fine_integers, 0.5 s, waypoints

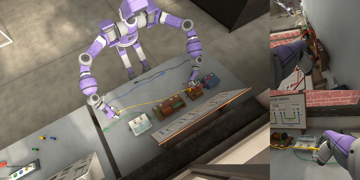R 637 -411 127, 7 59 -81, 99 -12 1, 1, tips 17 34 106, 19 56 108, 7 45 62, -10 43 56. L 732 234 42, 88 2 -47, -4 100 -3, 0, tips 15 -37 105, 18 -58 108, 6 -45 63, -10 -43 56. Base. Camera 1053 -364 1158, -45 12 -88, 47 88 -12
63671,-41073,12719,-19779,-17631,-6536,137,1730,3417,10626,1854,5632,10776,676,4476,6241,-983,4315,5588,73220,23354,4198,-599,20590,-71,0,1519,-3660,10479,1832,-5754,10814,623,-4492,6284,-1035,-4310,5575,0,0,0

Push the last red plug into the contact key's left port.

63803,-40984,12596,-19733,-17716,-6462,0,1732,4314,10171,2043,4743,10336,676,4478,6232,-980,4227,5583,73185,23369,4556,-542,20658,33,52,2148,-6202,8702,2504,-3035,8664,621,-4483,6282,-1036,-4313,5567,10,16,-1
